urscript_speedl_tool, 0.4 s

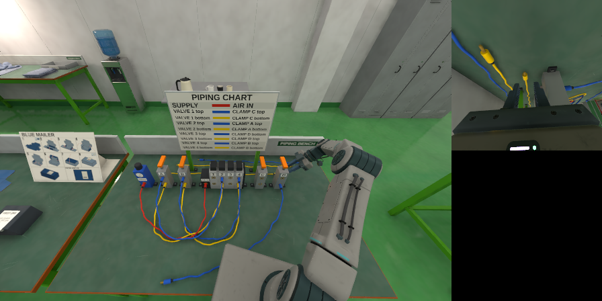R 377 694 581, -64 77 0, -1 -1 -100, 29. Base. Camera 764, 0 69 73, 100 0 0

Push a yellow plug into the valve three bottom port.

speedl(in_tool([0.000, -0.002, 0.032, 0.01, -0.01, 0.01]), a=5)
rq_move(187)
set_base([0.000, 0.000, 0.000])
